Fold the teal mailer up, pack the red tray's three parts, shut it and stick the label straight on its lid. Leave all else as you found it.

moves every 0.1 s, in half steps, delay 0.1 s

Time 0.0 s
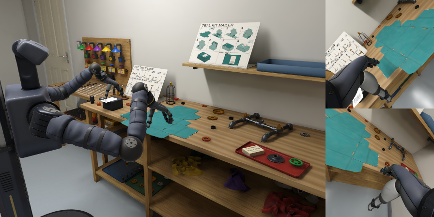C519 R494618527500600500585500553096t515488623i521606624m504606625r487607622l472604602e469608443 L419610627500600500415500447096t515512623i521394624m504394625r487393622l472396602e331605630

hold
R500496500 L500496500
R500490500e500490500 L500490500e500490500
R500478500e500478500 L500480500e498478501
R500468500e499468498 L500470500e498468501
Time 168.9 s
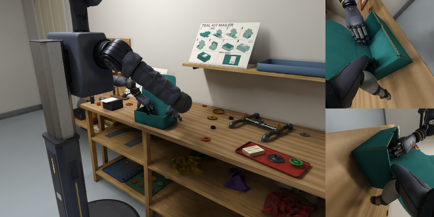C519 R520642602536577553418500557070t515505625i521589625m504590625r487590622l473592608e520579490 L468642633500595531411486544094t515508624i521398625m504399625r487398622l472400604e371572636

B506500500
R501502502 B508500500
B509500500
B509500500
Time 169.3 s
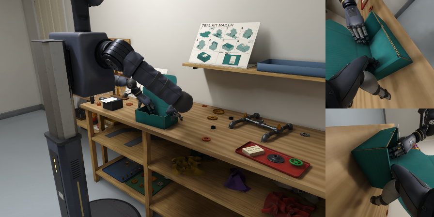C519 R522642604537577553418500557070t515505625i521589625m504590625r487590622l473592608e521579492 L470642635500595531411486544094t515508624i521398625m504399625r487398622l472400604e373572638

B506500500
B504500500
hold
hold
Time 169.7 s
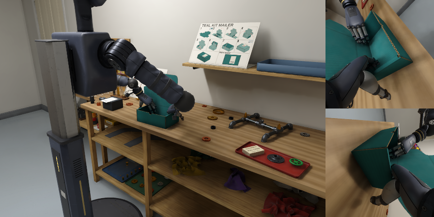C519 R523642606536577553418500557070t515505625i521589625m504590625r487590622l473592608e523579494 L472642637500595531411486544094t515508624i521398625m504399625r487398622l472400604e375572640

hold
Re493510498
Re478528494
Re465540493
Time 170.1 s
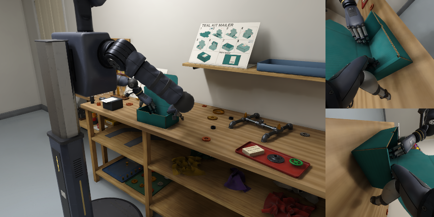C519 R523642606536577553418500557070t515505625i521589625m504590625r487590622l473592608e523579494 L472642637500595531411486544094t515508624i521398625m504399625r487398622l472400604e375572640

Re459544495
Re456544498
Re453542503
Re452542505
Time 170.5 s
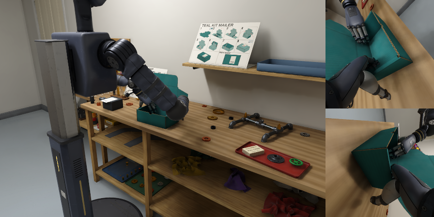C519 R523642606536577553418500557070t515505625i521589625m504590625r487590622l473592608e515588493 L472642637500595531411486544094t515508624i521398625m504399625r487398622l472400604e375572640

Re449540510
Re446540513
Re445536517
Re444534522
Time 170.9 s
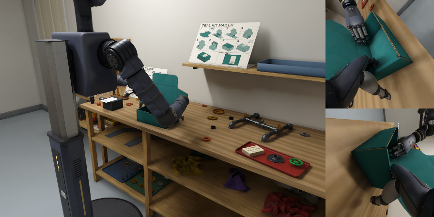C519 R523642606536577553418500557070t515505625i521589625m504590625r487590622l473592608e504597495 L472642637500595531411486544094t515508624i521398625m504399625r487398622l472400604e375572640

Re453524519
hold
hold
hold
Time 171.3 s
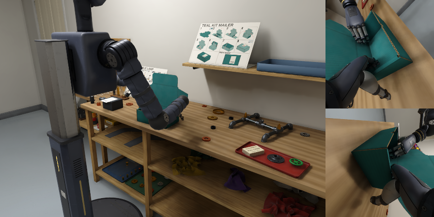C519 R523642606536577553418500557070t515505625i521589625m504590625r487590622l473592608e495602498 L472642637500595531411486544094t515508624i521398625m504399625r487398622l472400604e375572640

R500498500t500499500i500501500m500501500r500501500l500501500 Lt500499500i500501500m500502500r500501500l500501501
R498494499 L497496497t500491500i500510500m500510500r500509500l500508504
R494488493 L494488493t500488500i500513500m500513500r500512500l500510504
R490478488499502502500 L491476490t500489500i500512500m500513501r500512500
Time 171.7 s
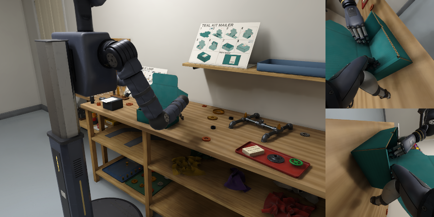C519 R523641606537577553418500557071t515504625i521590625m504590625r487590622l473592608e495602498 L471641636500595531411486544082t515502625i521405626m504405625r487404622l472404607e375572640

R487466483495504505500 L490464488498498499500t500496500i500505500m500505501r500505500l500506502
R483450478492510508500 L490444488495494497500t500496500i500504500m500504500r500504500l500503501
R478438475487514512500 L489430489493490498500t500496500i500502500m500501500
R476432473484520517500e501500496 L483426492493484496500t501488500i500506500m500503499
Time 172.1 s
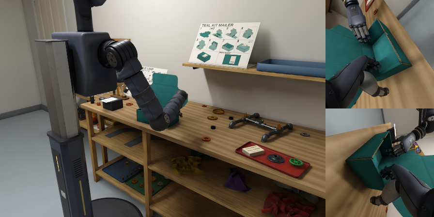C519 R520633602535580548421499561071t515504625i521590625m504590625r487591622l473592608e495602494 L469632634501596529410488541065t515494625i521414625m504414625r487412622l472412609e371570642

R476436473485524521500e494504502 L476434496490478494500t500499500i500502500m500501500r500501500
R475452476487528520500 L469452502488472495500t500501500i500499500
R475466478491530519500 L462468504489468497500
R474476480493532519500 L458478505489466497500
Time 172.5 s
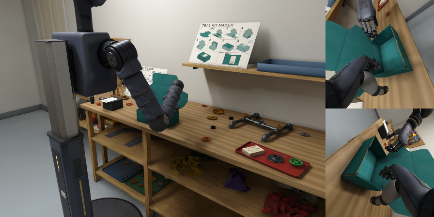C519 R515621596531589533433496574071t515504625i521590625m504590625r487591622l473592608e495602493 L464620633500598522404494526060t515491625i521416625m504415625r487414622l473412609e364565643

R474480482493532519500 L458480505491464496500
R476482482492532517500 L458482505491464496500
R476484482492534517500 L458482505489464497500
R476484482492534517500 L458482507489464497500
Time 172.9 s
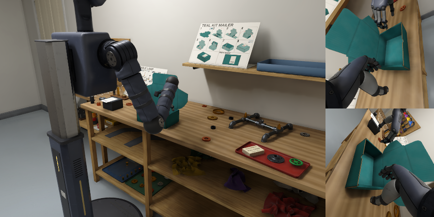C519 R509617591525594521454493588071t515504625i521590625m504590625r487591622l473592608e489604493 L455615634498599514400498500061t515491625i521415625m504415625r487414622l473412609e354564642

R476484482492532517500 L458482507489464497500
R476482482493532519500 L458480505491464496500
R476484482493534519500e478506504 L458480505491464496500
R476484482492534517500e491502498 L458482505491466496500
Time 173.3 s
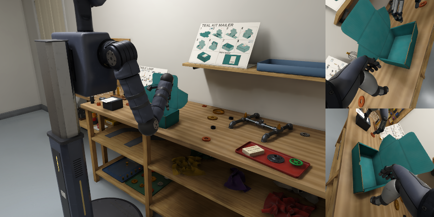C519 R504614587516598511478493597071t515504625i521590625m504590625r487591622l473592608e483607494 L446611635498600506404500474061t515491625i521415625m504415625r487414622l473412609e345561640

R476484480492532517500e492502500 L462484504491468496500
R478484479492532517500e494502502 L476490503493478498500
R478484481492532517500e500500500 L488496501496488499500
R484488486494526514500e499500502 L496498501
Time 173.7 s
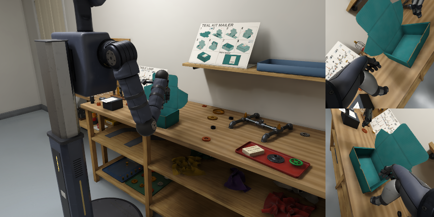C519 R498610582506600503503497600071t515504625i521590625m504590625r487591622l473592608e481607494 L439609636500600500411500455061t515491625i521415625m504415625r487414622l473412609e337557638

R489492489496518509500e493504504
R492496494497508505500 L500500500
R498498499499502502500
hold
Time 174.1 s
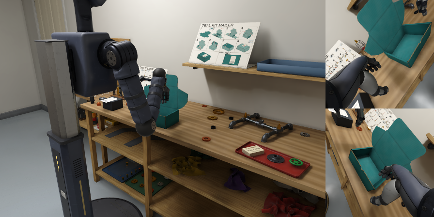C519 R496609580500600500514500599071t515504625i521590625m504590625r487591622l473592608e480608494 L439608636500600499411500454061t515491625i521415625m504415625r487414622l473412609e337557638

hold
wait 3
R500498500
hold
hold
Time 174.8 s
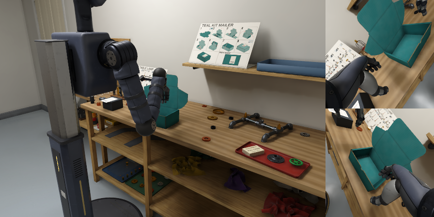C519 R496609580500600500514500599071t515504625i521590625m504590625r487591622l473592608e480608495 L439608636500600499411500454061t515491625i521415625m504415625r487414622l473412609e337557638

hold
B500500502
B501500507
B501500515
B501500524
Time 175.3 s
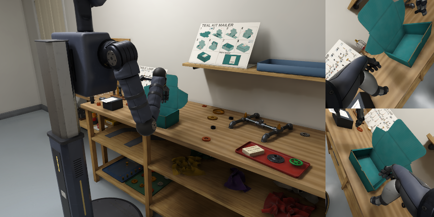C519 R496609581500600500513500599071t515504625i521590625m504590625r487591622l473592608e480608496 L438608636500600499411500454061t515491625i521415625m504415625r487414622l473412609e336557637

L498500501 B501500532
R498500501 B501500540
L498500501 B501500547
L498500501 B501500553
